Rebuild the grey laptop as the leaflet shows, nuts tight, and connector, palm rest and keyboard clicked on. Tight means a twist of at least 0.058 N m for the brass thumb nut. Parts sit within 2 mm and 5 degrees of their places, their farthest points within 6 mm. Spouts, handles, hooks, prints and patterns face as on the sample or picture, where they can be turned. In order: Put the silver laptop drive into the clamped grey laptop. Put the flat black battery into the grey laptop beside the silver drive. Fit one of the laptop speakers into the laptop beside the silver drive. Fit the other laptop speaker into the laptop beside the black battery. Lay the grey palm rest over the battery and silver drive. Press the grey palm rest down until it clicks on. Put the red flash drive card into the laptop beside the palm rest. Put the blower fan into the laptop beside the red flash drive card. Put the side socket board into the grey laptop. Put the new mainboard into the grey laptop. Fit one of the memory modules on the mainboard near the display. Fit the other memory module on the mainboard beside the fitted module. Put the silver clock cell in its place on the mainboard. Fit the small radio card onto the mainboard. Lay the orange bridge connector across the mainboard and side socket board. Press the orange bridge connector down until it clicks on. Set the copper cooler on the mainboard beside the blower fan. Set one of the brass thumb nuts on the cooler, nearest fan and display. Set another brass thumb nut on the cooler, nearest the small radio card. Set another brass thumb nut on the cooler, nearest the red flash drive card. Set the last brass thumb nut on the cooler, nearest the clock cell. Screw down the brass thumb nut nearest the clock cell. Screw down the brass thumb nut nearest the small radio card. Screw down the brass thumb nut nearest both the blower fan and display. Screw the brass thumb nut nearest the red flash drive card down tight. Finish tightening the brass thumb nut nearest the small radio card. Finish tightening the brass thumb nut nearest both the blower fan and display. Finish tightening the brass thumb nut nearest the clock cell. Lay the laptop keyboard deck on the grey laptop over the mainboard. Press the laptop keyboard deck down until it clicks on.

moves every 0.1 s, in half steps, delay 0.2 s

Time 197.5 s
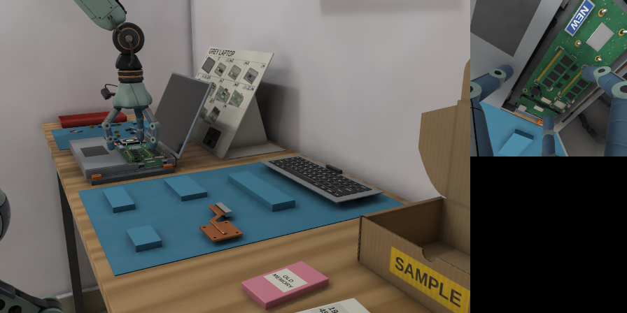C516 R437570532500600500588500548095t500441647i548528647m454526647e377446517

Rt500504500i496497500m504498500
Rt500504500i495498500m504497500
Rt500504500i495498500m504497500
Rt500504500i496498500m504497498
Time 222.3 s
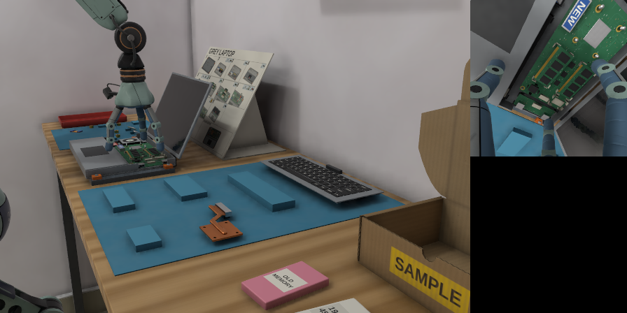C516 R438570533500600500588500548140t500422648i568539648m433539648e378446517

hold
Rt500506500i496498500m504497500
Rt500507500
R499500501i496498500m504497500
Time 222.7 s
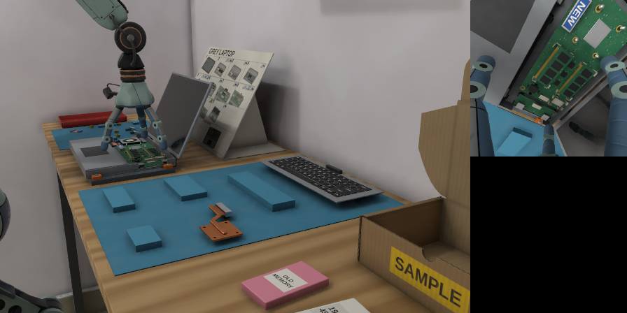C516 R438570533500600500588500548141t500421647i568539647m432539647e378446517

Rt500504500i497498500m504498500
Rt500503500i497498500m504498500
Rt500503500i497498500m504498500
Rt500503500i497498500m504498500
Rt500503500i497498500m504498500
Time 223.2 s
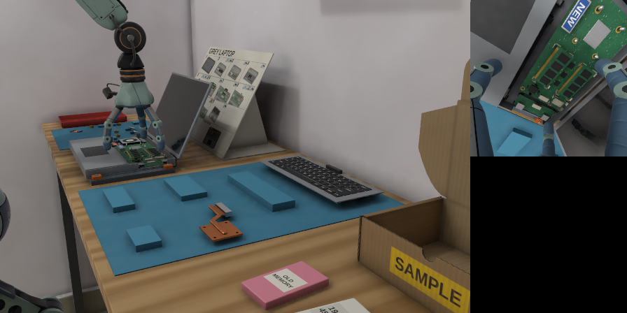C516 R438570533500600500588500548130t500426647i563537647m437536647e377446517

Rt500503500m504498500
Rt500503500i497498500m504498500
Rt500503500m504498500
Rt500503500i497498500m504498500
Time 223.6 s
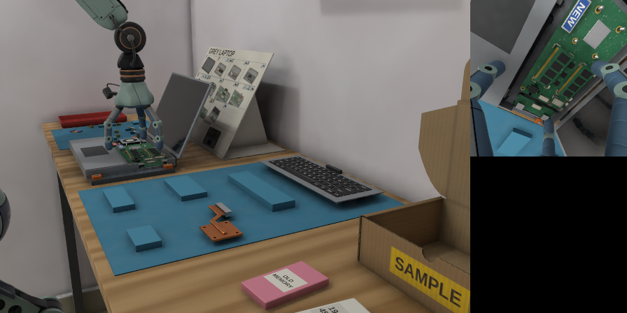C516 R438570533500600500588500548121t500430647i560535647m442534647e377446517

Rt500503500i497498500m504498500
Rt500503500m504497500
Rt500503500i497498500m504497500
Rt500498500i497498500m504497500
